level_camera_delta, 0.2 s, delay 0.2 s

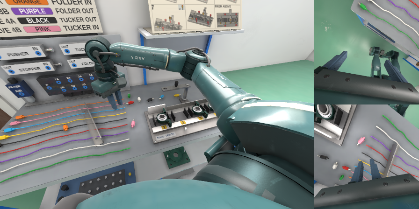R -165 300 344, 1 100 -1, -51 0 -86, 21. L -431 220 -40, 0 100 0, 81 0 58, 110. Base. Head -35 41. Camera 408, 0 66 75, 100 0 0

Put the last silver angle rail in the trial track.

R401519510501528501504 L500500500500500500500 B500500500
